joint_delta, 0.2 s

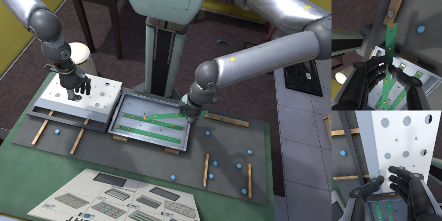R joints 109 48 -121 120 -69 3 -20, 450 -242 946, 1 0 -100, -100 0 -1, 10, tips 0 -15 145, 23 13 146, 0 13 146, -23 13 146. L joints 104 41 -118 117 -70 12 3, 407 197 928, -21 -2 -98, 92 33 -20, 2, tips 0 11 145, 23 -8 147, 0 -8 147, -23 -8 147. Torso joints 769. Base. Camera 791 114 1608, -48 -1 -88, -21 97 11

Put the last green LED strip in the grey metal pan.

R499500499499501499499501t500499501i500501500m500501500r500501500 L486430517483506513464498t500483492i500509497m500509496r500508497 T501 B500500500
